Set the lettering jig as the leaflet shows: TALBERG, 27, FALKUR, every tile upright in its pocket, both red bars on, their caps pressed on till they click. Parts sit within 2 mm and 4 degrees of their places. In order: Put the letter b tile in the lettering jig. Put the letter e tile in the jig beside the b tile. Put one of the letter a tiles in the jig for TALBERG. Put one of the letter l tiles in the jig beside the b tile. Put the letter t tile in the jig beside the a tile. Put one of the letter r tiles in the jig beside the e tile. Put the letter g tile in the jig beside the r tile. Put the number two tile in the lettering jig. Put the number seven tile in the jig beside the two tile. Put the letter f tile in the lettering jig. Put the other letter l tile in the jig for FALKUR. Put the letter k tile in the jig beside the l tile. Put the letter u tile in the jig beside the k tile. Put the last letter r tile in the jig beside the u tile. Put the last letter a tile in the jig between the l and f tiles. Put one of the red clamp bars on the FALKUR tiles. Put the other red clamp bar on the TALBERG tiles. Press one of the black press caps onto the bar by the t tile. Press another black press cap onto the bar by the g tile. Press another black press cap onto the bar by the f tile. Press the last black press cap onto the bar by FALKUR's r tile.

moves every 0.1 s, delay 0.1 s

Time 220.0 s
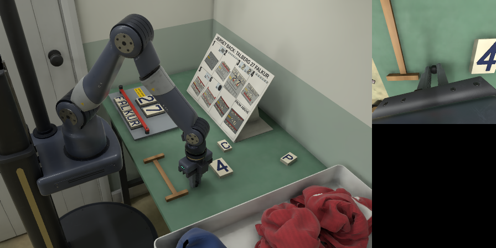C538 R508730462500600500574500568017e464601477

R500493500
R499486501
R496475506
R491467512
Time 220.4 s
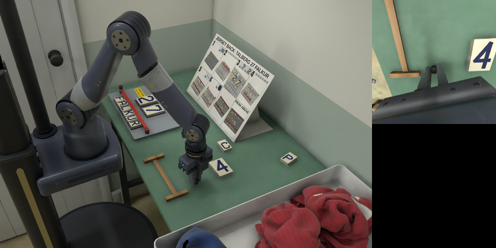C538 R508726463500600500574500567017e462600478

R484470522
R477479532
R470490542
R465496549
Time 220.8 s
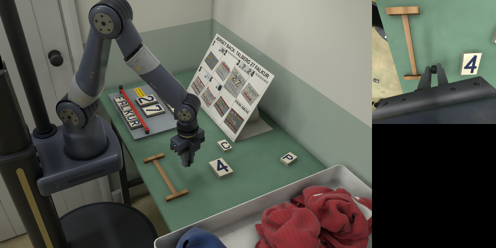C538 R500715474500600500574500567017e450591485

R463499552
R463500552
R463500553
R463500552
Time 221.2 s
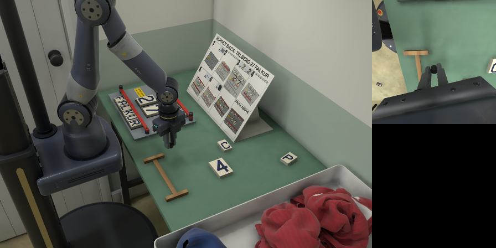C538 R484714497501600499574500568017e438586495

R464500552
R464500551501500501500
R468500545
R474500537
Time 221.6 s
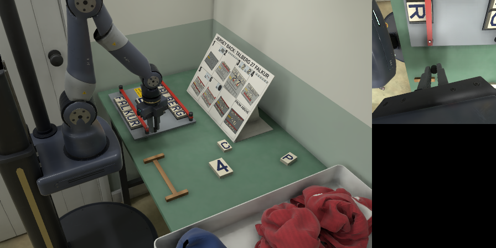C538 R468714519501600499574500568017e428583502

R483501526
R489502516
R495505507
R499506502
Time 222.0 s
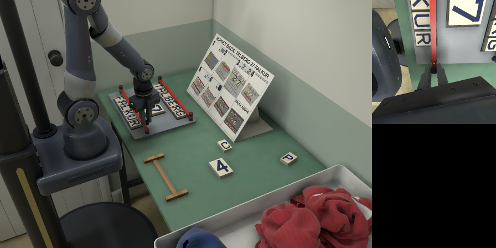C538 R461715529500600500574500568017e425583505

hold
hold
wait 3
R501500499
hold
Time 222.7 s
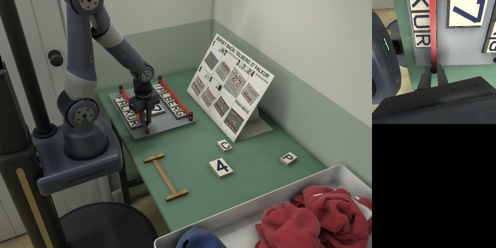C538 R461716529500600500574500568017e427584506

hold
hold
R499501500
R499504501
R499505501
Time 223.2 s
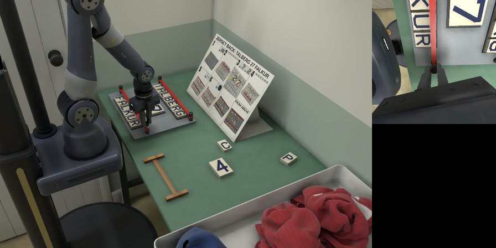C538 R461717529500600500574500568017e427584507

R500505500
R500505499
R500505500
R500504500
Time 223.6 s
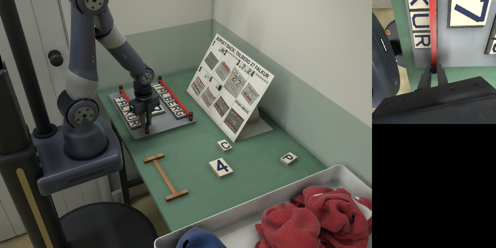C538 R461719529500600500574500568017e430585508

R500504500
R500505499
R500504499
R500503499
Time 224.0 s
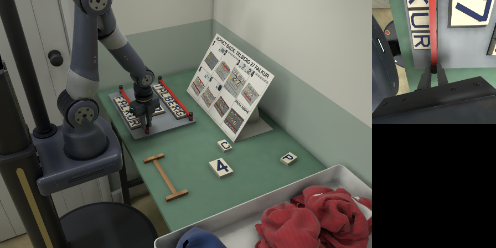C538 R461721530500600501574500568017e432585510

R500504499
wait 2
R500503499
R500502499500500500515
R500501499500500500511
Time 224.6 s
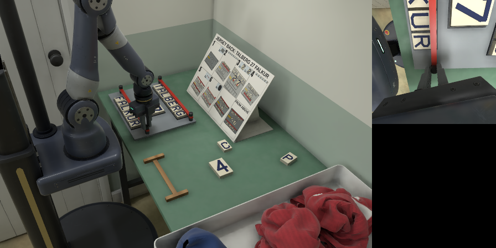C538 R461721530500600501574499568017e432585510

hold
hold
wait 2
R500498500
R500493499
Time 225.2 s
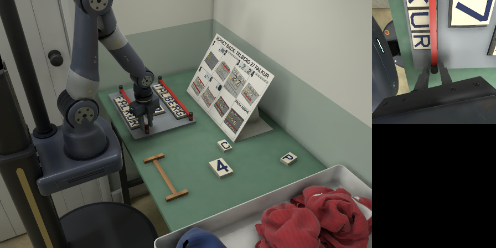C538 R461722530500600501574499568028e432585510

R500486499500500500512
R500475500
R500466500500500500518
R500461499
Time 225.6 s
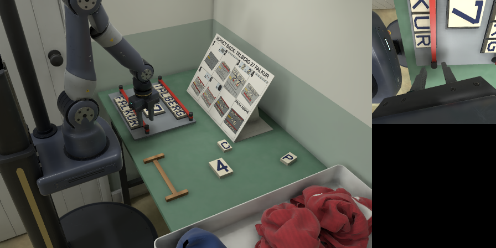C538 R461713530500600501574499568044e425583506

R500460499500500500511
R500465500
R500473500500500501500
R500486500
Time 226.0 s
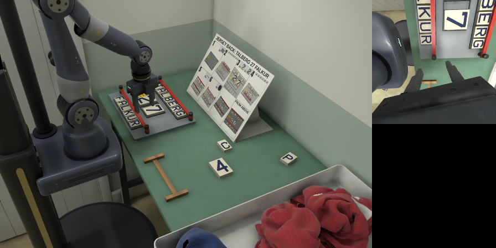C538 R461697529501600501574499568060e410581495

R500495500
hold
hold
hold
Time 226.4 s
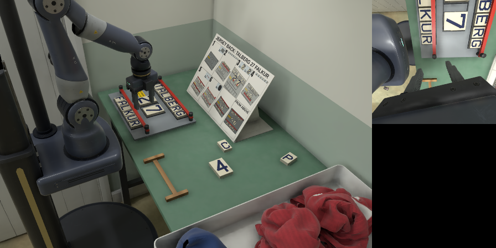C538 R460695529500600500574500567060e407581493

hold
hold
hold
hold
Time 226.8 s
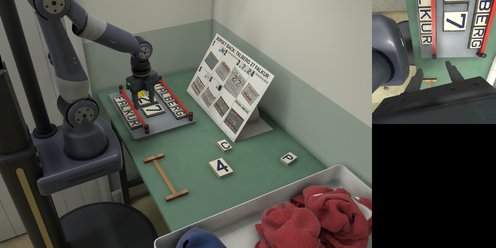C538 R460695529500600500574500567060e407581493

hold
hold
hold
hold
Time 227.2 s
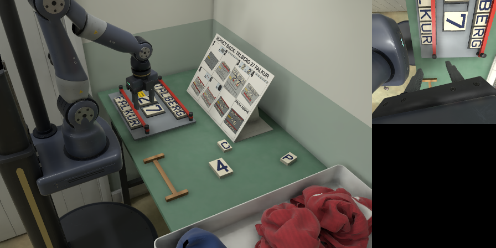C538 R460695529500600500574500567060e407581493

done
